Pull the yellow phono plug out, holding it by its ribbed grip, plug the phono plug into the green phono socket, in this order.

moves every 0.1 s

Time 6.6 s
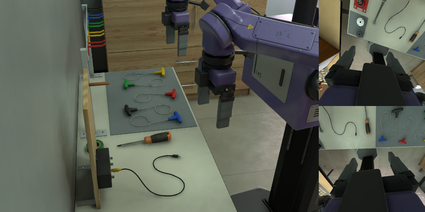C533 R512626527500600500468500595094e538580606 L531624430500600500468500595094e609581400

hold
L497503502
L491507504500501501500
L479517510499502502500
L466529517499503504500
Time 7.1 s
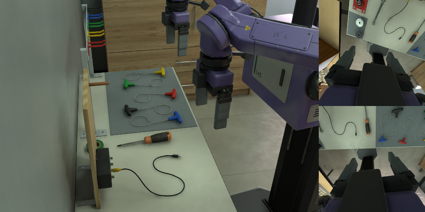C533 R512626527500600500468500595094e538580606 L529626430499600500468500595094e607581400

L455539523498503506500
L449545526499504507500e456511510
L446547526499504507500e453514512
L446548526499504507500e452517514
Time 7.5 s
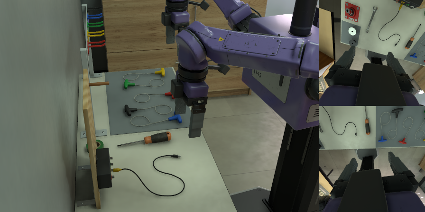C533 R512626527500600500468500595094e538580606 L514638437494600498472500596094e594583404

L447549525498504507500e453518516
L447550525498504508500
L448551524499504508500
L448553523499504508500
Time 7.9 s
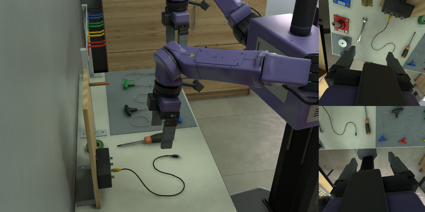C533 R512626527500600500468500595094e538580606 L498653445487599497476500597094e579588409

L449554521499504508500e459530522
L450555519498505508500e460534523
L454554516498504508500
L459552512499504507500
